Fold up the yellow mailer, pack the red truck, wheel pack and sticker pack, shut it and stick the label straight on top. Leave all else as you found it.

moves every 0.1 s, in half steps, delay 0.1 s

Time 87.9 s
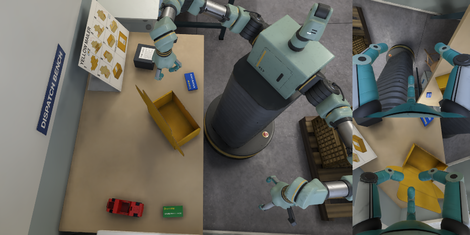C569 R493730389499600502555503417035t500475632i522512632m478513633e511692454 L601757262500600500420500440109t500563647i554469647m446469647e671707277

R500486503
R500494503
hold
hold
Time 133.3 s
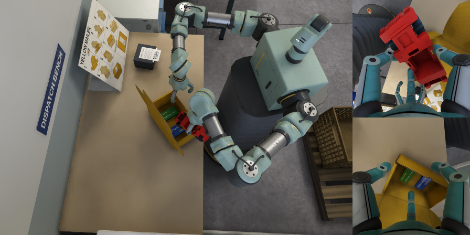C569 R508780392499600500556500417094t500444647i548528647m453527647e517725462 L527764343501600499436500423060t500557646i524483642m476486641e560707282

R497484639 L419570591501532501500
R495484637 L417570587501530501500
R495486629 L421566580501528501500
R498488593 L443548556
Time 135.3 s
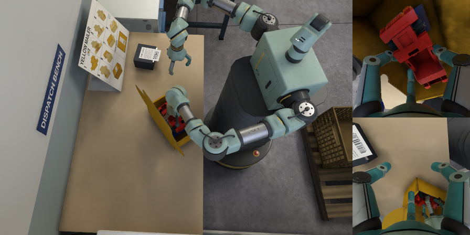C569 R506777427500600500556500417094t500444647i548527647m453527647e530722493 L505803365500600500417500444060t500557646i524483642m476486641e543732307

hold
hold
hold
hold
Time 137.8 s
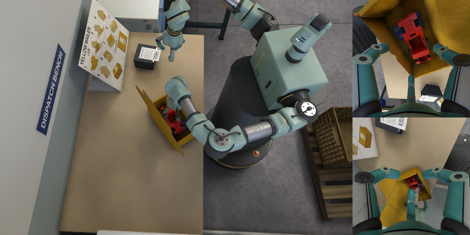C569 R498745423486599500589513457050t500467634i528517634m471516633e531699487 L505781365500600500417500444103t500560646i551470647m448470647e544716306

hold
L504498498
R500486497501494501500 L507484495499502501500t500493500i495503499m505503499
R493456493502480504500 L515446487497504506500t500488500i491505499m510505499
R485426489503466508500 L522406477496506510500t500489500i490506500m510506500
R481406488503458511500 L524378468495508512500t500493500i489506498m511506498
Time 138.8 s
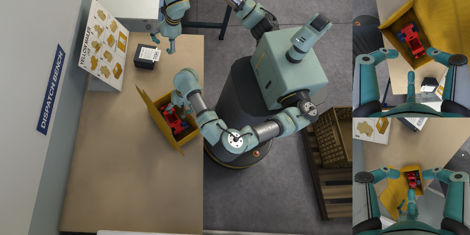C569 R493726420479598497597521486050t500467634i528517634m471516633e534689484 L509756358491599496415490449063t500543645i532481639m468481639e550701301

R475398488505454513500 L501372452492508512500t500494494i497502495m503502495
R477398487503452514500 L498372449493508513500t500498496
R478398488503452514500 L497374448495508512500
R478396488503452514500 L494372448495508512500t500499498
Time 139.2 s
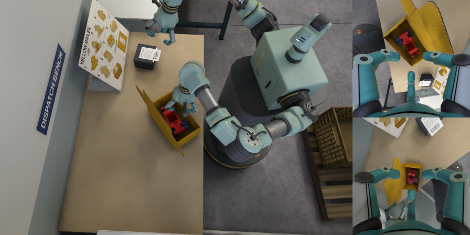C569 R488710419474596492596527512050t500467634i528517634m471516633e537680480 L509736350484598493413482453051t500534636i529483634m471484634e557687298

R481408491503458511500 L494374448493506510500t500498501i497502499m503502499
R487438493503472508500 L494374448493506510500t500502502i500500501m501500500
L494374451493506510500t500499498i501500500m500499500
L494372451495506512500i501499500m499499500
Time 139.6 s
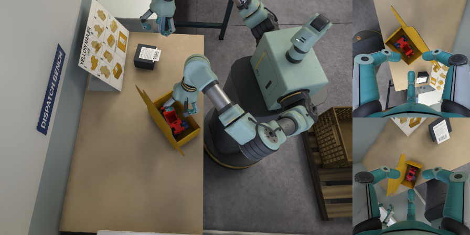C569 R485697417471595488589532533050t500467634i528517634m471516633e540672475 L507716342478597490413476457049t500535637i528484634m473484633e566675297

L495372452495506512500t500498498
L497370453495506512500
L500386459495506509500
L500422473
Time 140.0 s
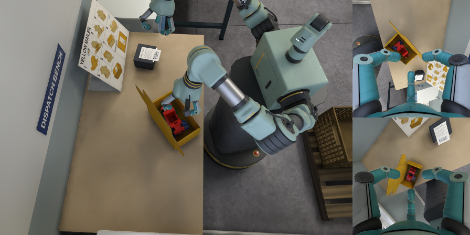C569 R485697417470595488589532534050t500467634i528517634m471516633e540672475 L506696334472595489413470461049t500533634i528484634m472483633e574665299

hold
L501488496
R501498499
hold
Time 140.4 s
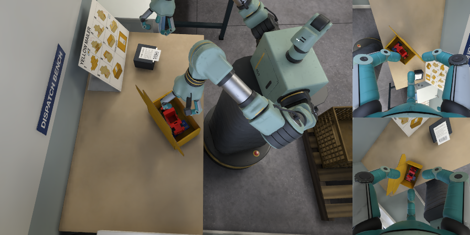C569 R485697417470595488589532534050t500467634i528517634m471516633e540672475 L505689332470595488413468463049t500533634i528484634m472483633e577661303

hold
B500496508
B501488524
B503478544
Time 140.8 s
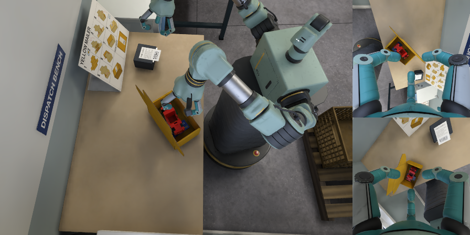C569 R484696415470595488588532535050t500467634i528517634m471516633e540672474 L506689330470595488414468461049t500533634i528484634m472483633e577661303

B505472556
B505470560
B504473553
B503481539
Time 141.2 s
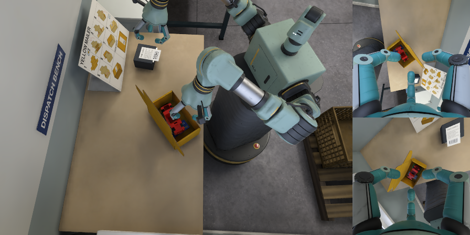C569 R478697404473595483582532548050t500467634i528517634m471516633e526672471 L512689324473595483420468449049t500533634i528484634m472483633e586661306

B501491518
hold
hold
hold
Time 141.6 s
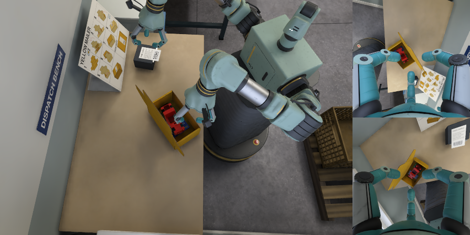C569 R477697400474595482579532552050t500467634i528517634m471516633e519672468 L515689321473595482423468445049t500533634i528484634m472483633e591661308

hold
hold
hold
hold
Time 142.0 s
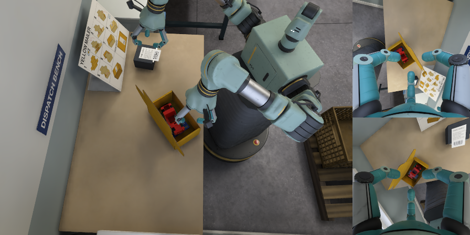C569 R477697400473595482579532552050t500467634i528517634m471516633e519672468 L515689321473595482423468445049t500533634i528484634m472483633e591661308

hold
hold
R504500498 L504500498
R503506500e497510494 L503506500e493512502
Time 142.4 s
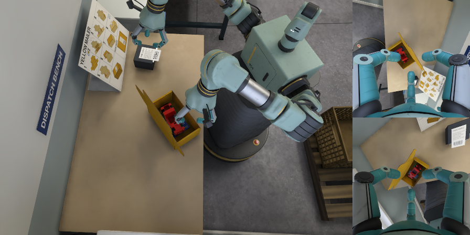C569 R477696400473595482579532552050t500467634i528517634m471516633e519672468 L515689321473595482423468445049t500533634i528484634m472483633e591661308

R501518501e497522494 L501518501e493522502
R501530501e498534493 L501530501e494536503
R501542501e498546493 L503542500e494548503
R503552500e497556494 L503552500e494556500
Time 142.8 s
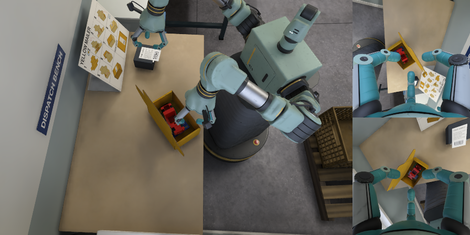C569 R477700400473595482579532552050t500467634i528517634m471516633e519674468 L515692321473595482423468445049t500533634i528484634m472483633e591663308

R503562500e494562497 L504562501e493562496
R503562500e493564499 L504564501e494562495
R503558500e494560497 L503560500e494560497
R504552501e497556494 L503554500e494558500
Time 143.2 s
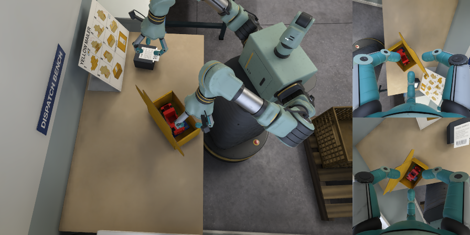C569 R477710400473595482580532551050t500467634i528517634m471516633e518683469 L515702321473595482423468445049t500533634i528483634m472483633e591672307

R506550500e498556496 L503552500e493558502
R504548501e500554494 L504550501e494556503
R503552500e497556494 L503552500e494556503
R503550500e498554493 L503550500e494556503
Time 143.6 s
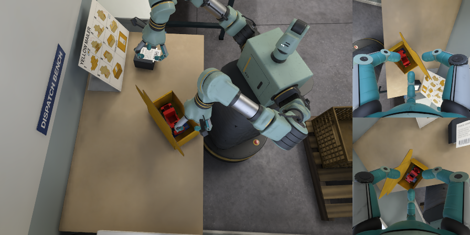C569 R477719400473595482579532552050t500467634i528517634m471516633e518692469 L515711321473595482423468445049t500533634i528484634m472483633e591681307

R503554500e497558494 L503552500e494558500
R503552500e497556494 L503552500e494558503
R503552500e497558494 L503554500e494558500
R503550500e497556494 L503552500e496556502
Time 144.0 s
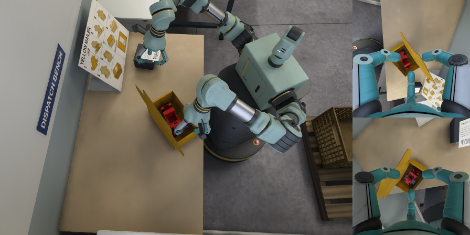C569 R477728400473595482579532552050t500467634i528517634m471516633e518701469 L515720321473595482423468445049t500533634i528484634m472483633e591690307

R503548500e498554493 L504550501e494556503
R503550500e498556493 L504550501e494556503
R503552500e500556494 L503552500e494558503
R503554500e498558496 L503552500e494558503
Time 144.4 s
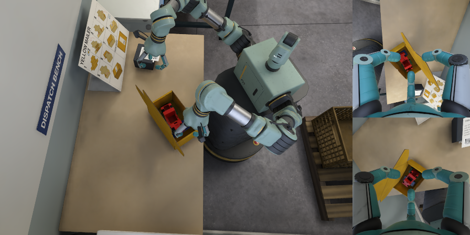C569 R477736400473595482579532552050t500467634i528517634m471516633e518710469 L515728321473595482423468445049t500533634i528484634m472483633e591698307

R503554500e498558496 L503554500e494560500
R503554500e497558494 L503554500e494560500
R503554500e497558494 L503554500e494558500
R503552500e497558494 L503554500e496558502
